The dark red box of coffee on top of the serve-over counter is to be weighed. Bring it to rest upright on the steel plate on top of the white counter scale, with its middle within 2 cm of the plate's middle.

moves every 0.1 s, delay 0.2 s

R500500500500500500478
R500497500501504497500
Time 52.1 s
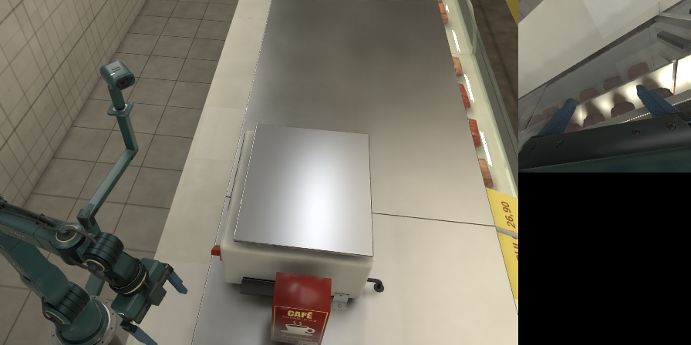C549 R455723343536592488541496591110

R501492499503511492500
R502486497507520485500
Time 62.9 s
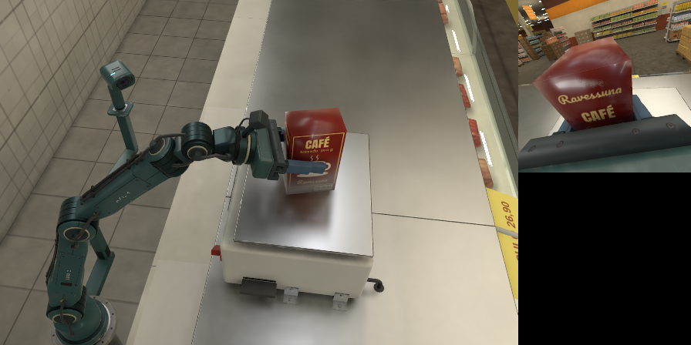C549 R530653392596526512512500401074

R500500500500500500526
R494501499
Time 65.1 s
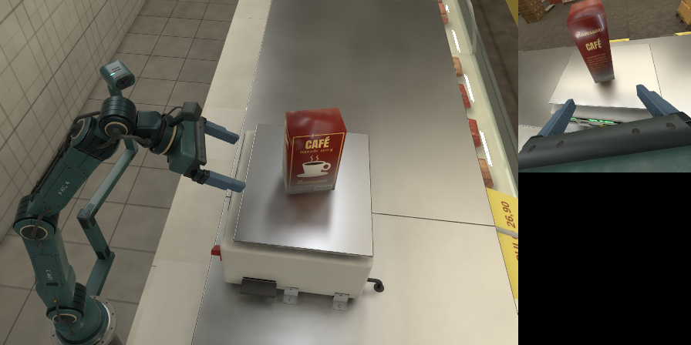C549 R492655388581557510512500401110

hold
hold
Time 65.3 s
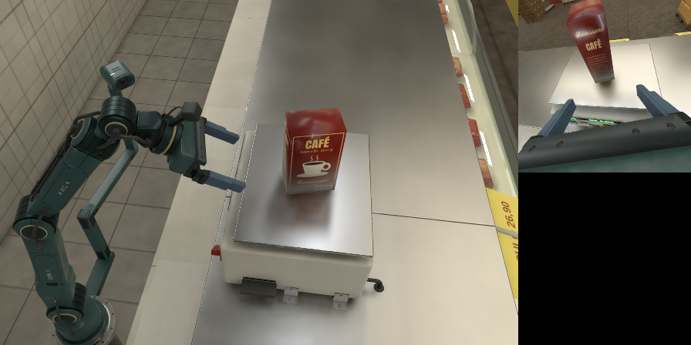C549 R492655388581557510512500401110

done
